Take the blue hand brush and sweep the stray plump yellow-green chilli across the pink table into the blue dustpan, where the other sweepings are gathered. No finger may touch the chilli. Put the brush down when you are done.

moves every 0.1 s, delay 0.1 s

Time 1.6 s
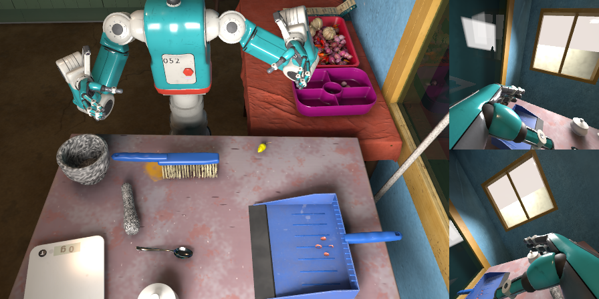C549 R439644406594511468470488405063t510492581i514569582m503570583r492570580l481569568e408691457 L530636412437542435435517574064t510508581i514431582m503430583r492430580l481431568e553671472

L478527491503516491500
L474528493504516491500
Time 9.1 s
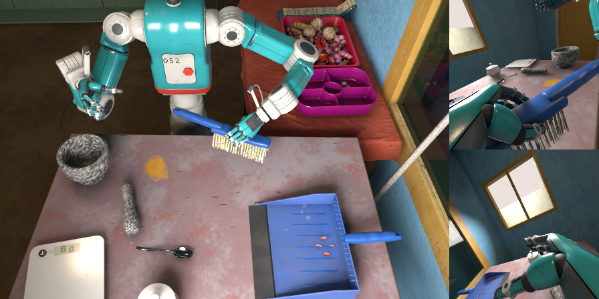C549 R439644406594511468470488405063t510492581i514569582m503570583r492570580l481569568e408691457 L507691428437574524549514586031t510493582i513451582m502452583r491456580l482443572e555672484

L537501536504514499500t500475494i501514497m501507498r501503499
L534504536504513498500
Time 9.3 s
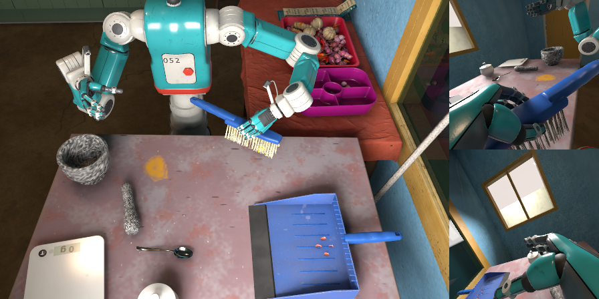C549 R439644406594511468470488405063t510492581i514569582m503570583r492570580l481569568e408691457 L515691434441573533559512580031t510493582i513451582m502452583r491456580l482443572e556670488

L529507534504512498500
L519509527504510499500
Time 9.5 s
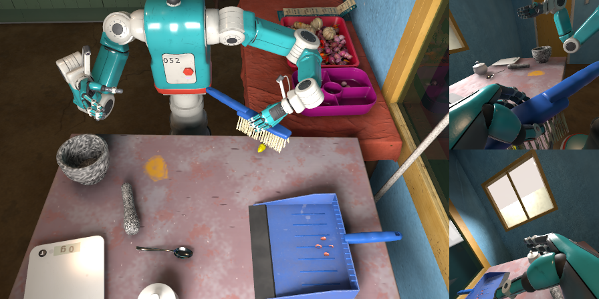C549 R439644406594511468470488405063t510492581i514569582m503570583r492570580l481569568e408691457 L523692442445573540566509574031t509493582i514452583m503452583r492456580l482443572e556670492

L509510519503507499500
L503507510t503474494i499513497r500503499
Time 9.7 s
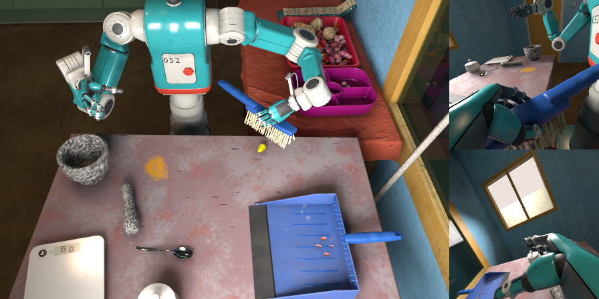C549 R439644406594511468470488405063t510492581i514569582m503570583r492570580l481569568e408691457 L528694447448572546572507569031t509493582i515452583m503452583r492456580l482443572e556670495

hold
hold
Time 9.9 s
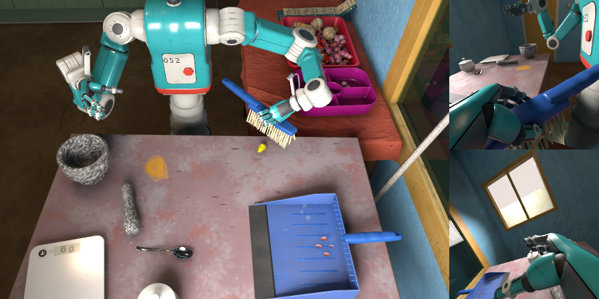C549 R439644406594511468470488405063t510492581i514569582m503570583r492570580l481569568e408691457 L529696449450572548574506567031t509493582i515452583m503452583r492456580l482443572e555671495

hold
Lt504474493
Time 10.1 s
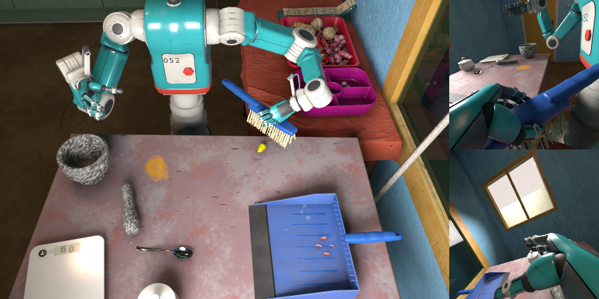C549 R439644406594511468470488405063t510492581i514569582m503570583r492570580l481569568e408691457 L529696449450572548574506567031t509493582i514452583m503452583r492456580l482443572e555671495

L499499502
L498499502
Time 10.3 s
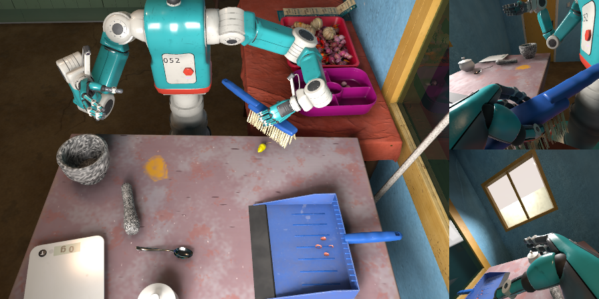C549 R439644406594511468470488405063t510492581i514569582m503570583r492570580l481569568e408691457 L529696449450572548574506567031t509493582i514452583m503452583r492456580l482443572e555671495

hold
hold
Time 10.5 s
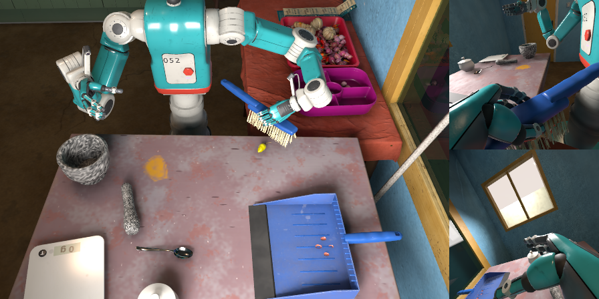C549 R439644406594511468470488405063t510492581i514569582m503570583r492570580l481569568e408691457 L529696450450572548574506567031t511492582i514451583m503452583r492456580l482443572e555671496

hold
L498507500501500500500
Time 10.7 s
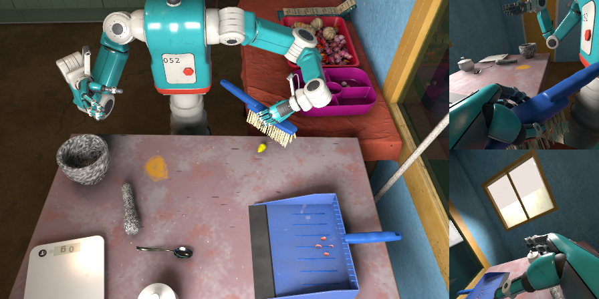C549 R439644406594511468470488405063t510492581i514569582m503570583r492570580l481569568e408691457 L528696450450572548574506567031t511492582i514451583m503452583r492456580l482443572e555671496

L496514498
L492512494501500499500
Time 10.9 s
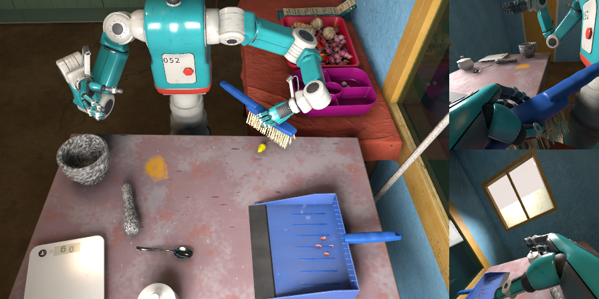C549 R439644406594511468470488405063t510492581i514569582m503570583r492570580l481569568e408691457 L528698449450572549574505567031t511492582i514451583m503452583r492456580l482443572e555671495

L488506489501500499500
L485502486
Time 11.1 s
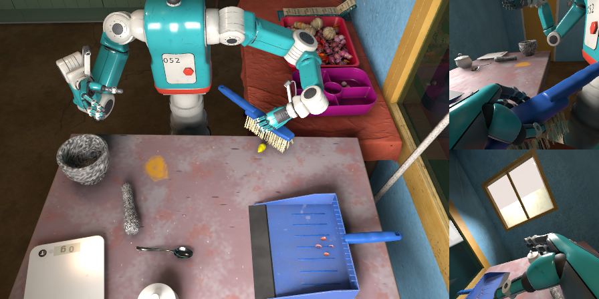C549 R439644406594511468470488405063t510492581i514569582m503570583r492570580l481569568e408691457 L526701447451571550574504567031t511492582i514451583m503452583r492456580l482443572e555672494

L484499486t501475494i499515496m500508497
L484498486500499500500
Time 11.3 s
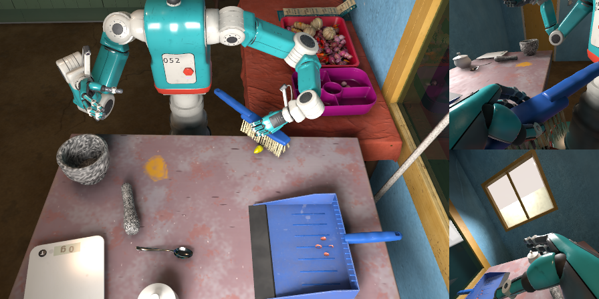C549 R439644406594511468470488405063t510492581i514569582m503570583r492570580l481569568e408691457 L523701444451571550574504567031t511492582i514451583m503452583r492456580l482443572e556672490

L484499485499498500500
L483499484499497500500
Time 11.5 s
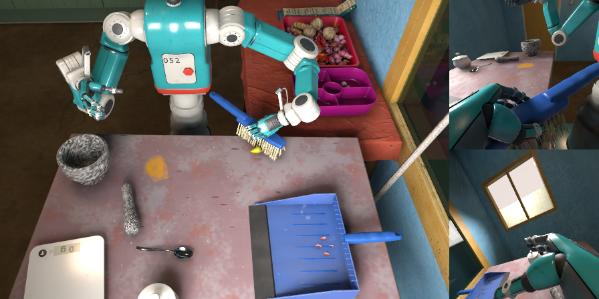C549 R439644406594511468470488405063t510492581i514569582m503570583r492570580l481569568e408691457 L520701441450571550573504568031t510492582i514451583m503452583r492456580l482443572e555673487

L482499484499496500500
L481499483499495500500
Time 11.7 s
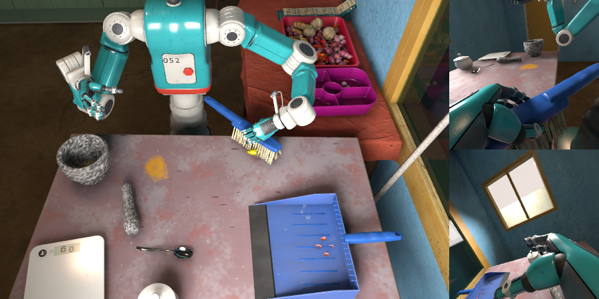C549 R439644406594511468470488405063t510492581i514569582m503570583r492570580l481569568e408691457 L516701437449572548572504570031t510493582i514451583m503452583r492456580l482443572e554675484

L480499481499494500500
L480499479498494500500
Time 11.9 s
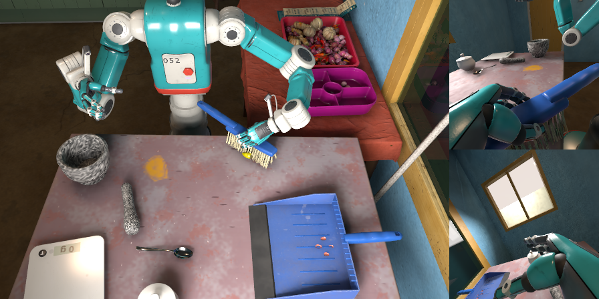C549 R439644406594511468470488405063t510492581i514569582m503570583r492570580l481569568e408691457 L511702432447572545568505573031t510493582i514451583m503452583r492456580l482443572e552678480

L479499477498493501500
L479499476497493501500
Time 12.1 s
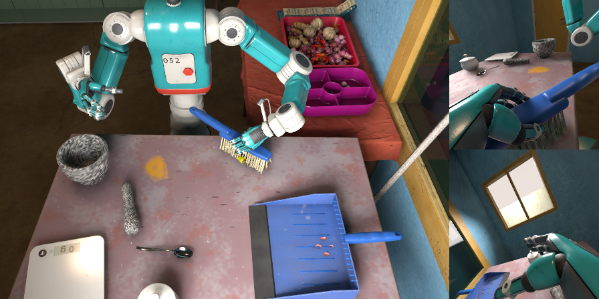C549 R439644406594511468470488405063t510492581i514569582m503570583r492570580l481569568e408691457 L506702427444572541565506576031t510493582i514451583m503452583r492456580l482443572e549681477

L480499475497493501500
L481499474496492502500
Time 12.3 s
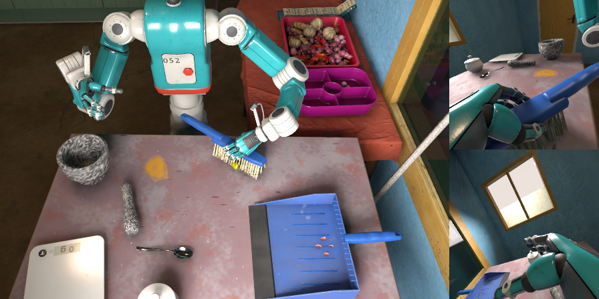C549 R439644406594511468470488405063t510492581i514569582m503570583r492570580l481569568e408691457 L503702422443573538562508578031t510493582i514451583m503452583r492456580l482443572e548682475

L481499474495491502500
L482499475495489502500
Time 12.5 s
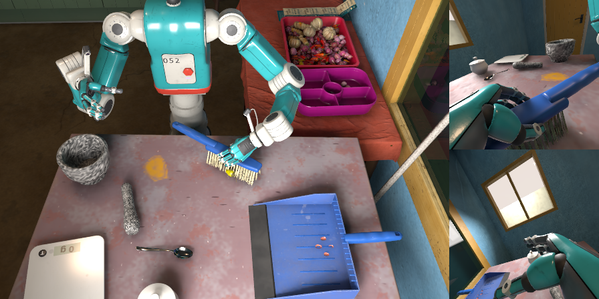C549 R439644406594511468470488405063t510492581i514569582m503570583r492570580l481569568e408691457 L499702416439572533557511582031t510493582i514451583m503452583r492456580l482443572e545684471

L484499475496488502500
L486499477497488501500
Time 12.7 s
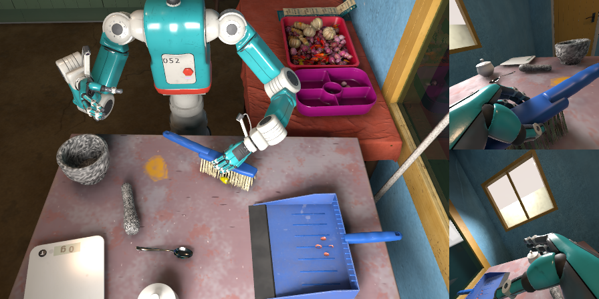C549 R439644406594511468470488405063t510492581i514569582m503570583r492570580l481569568e408691457 L494702409435572523548515587031t510493582i514452583m503452583r492456580l482443572e540686467

L488499479497488500500
L490499481497487500500
